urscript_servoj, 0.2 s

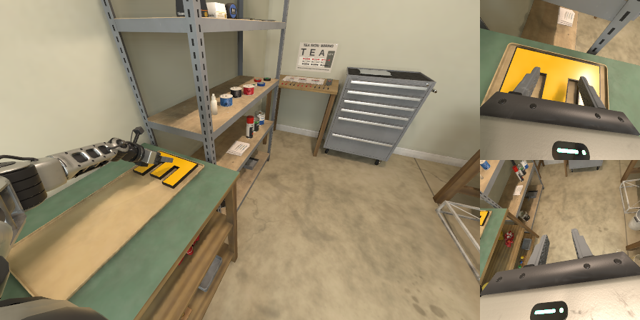R joints 134 116 -68 130 -65 99 8, 247 -399 437, 74 20 -64, 26 -97 0, 44. L joints 46 66 -61 49 -57 29 -50, 562 589 72, 76 -4 -65, -5 -100 0, 74. Torso joints 461. Base. Head 23 37. Camera 120 34 528, 73 31 -60, 39 -92 0
servoj([2.3425, 2.0265, -1.1804, 2.2682, -1.1425, 1.7281, 0.1450]) # right
rq_move(152) # right
servoj([0.8109, 1.1470, -1.0689, 0.8609, -0.9888, 0.4992, -0.8772]) # left
rq_move(83) # left
set_torso([0.461])
set_base([0.000, 0.000, 0.0000])
set_head([0.4050, 0.6450])

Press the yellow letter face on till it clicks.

servoj([0.7757, 1.1277, -1.0337, 0.8381, -0.9490, 0.4865, -0.9398]) # left
set_base([0.000, 0.000, 0.0001])
set_head([0.4026, 0.6451])
